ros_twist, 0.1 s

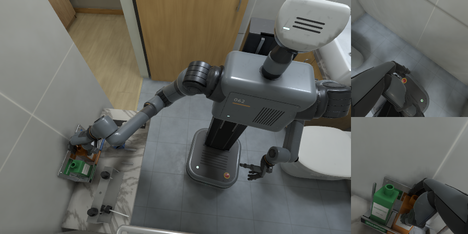R 394 -655 943, 32 -16 -93, 12 -97 21, 39, tips 17 17 124, 26 73 125, 6 73 125, -15 74 121. L 195 138 663, 11 -76 -64, -26 -64 72, 96, tips 17 13 122, 29 -106 123, 6 -107 125, -18 -107 121. Base. Camera 510 -174 1700, -46 -15 -87, -28 96 -2

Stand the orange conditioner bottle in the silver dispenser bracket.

right_twist: {linear: {x: -0.003, y: 0.003, z: -0.003}, angular: {x: 0.00, y: 0.00, z: 0.00}}
right_gripper: {position: 0.040}
right_thumb: {thumb_x: -0.004, thumb_y: -0.038, thumb_z: 0.001}
right_index: {index_x: 0.000, index_y: 0.023, index_z: 0.000}
right_middle: {middle_x: 0.000, middle_y: 0.017, middle_z: 0.001}
right_ring: {ring_x: 0.000, ring_y: 0.011, ring_z: 0.001}
left_twist: {linear: {x: 0.000, y: 0.000, z: 0.000}, angular: {x: 0.00, y: 0.00, z: 0.00}}
left_gripper: {position: 0.096}
left_thumb: {thumb_x: 0.000, thumb_y: 0.000, thumb_z: 0.000}
left_index: {index_x: 0.000, index_y: 0.000, index_z: 0.000}
left_middle: {middle_x: 0.000, middle_y: 0.000, middle_z: 0.000}
left_ring: {ring_x: 0.000, ring_y: 0.000, ring_z: 0.000}
cmd_vel: {linear: {x: 0.000, y: 0.000}, angular: {z: 0.00}}
